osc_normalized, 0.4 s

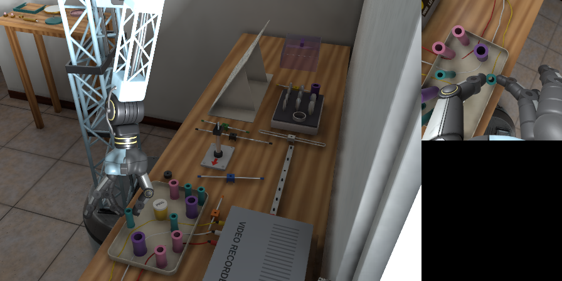R 183 -667 98, 4 -45 -89, -98 -19 5, 17, tips 0 -23 175, 30 103 172, 0 18 178, -30 103 172. Camera 499 -1423 937, -9 79 -61, 99 11 0

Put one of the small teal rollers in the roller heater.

[0.231, 0.225, 0.247, 0.004, 0.000, 0.172, 0.97, 0.000, 0.000, 0.000, 0.000, -0.035, 0.015, 0.000, 0.000, 0.000, 0.000, -0.036, 0.015]
